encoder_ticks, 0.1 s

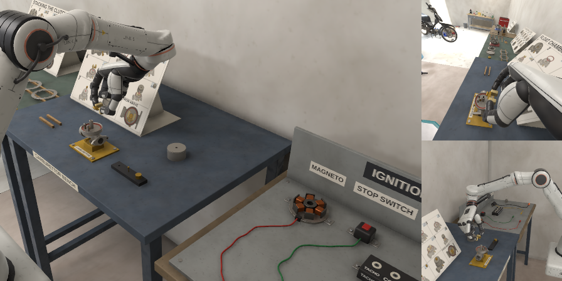R joints -10 32 79 -105 -98 137, 567 267 133, -43 11 -90, 19 98 3, 20, tips 24 38 155, 24 94 157, 9 64 89, -14 60 80, -31 59 72. Torso joints 474. Camera -61 -750 717, 64 57 -51, 68 -73 4
1938,2409,2947,859,935,3608,20,24,38,155,24,94,157,9,64,89,-14,60,80,-31,59,72,474

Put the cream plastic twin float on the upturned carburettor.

1907,2442,2910,869,850,3624,4,25,42,153,25,89,155,9,64,89,-14,61,80,-30,59,72,474
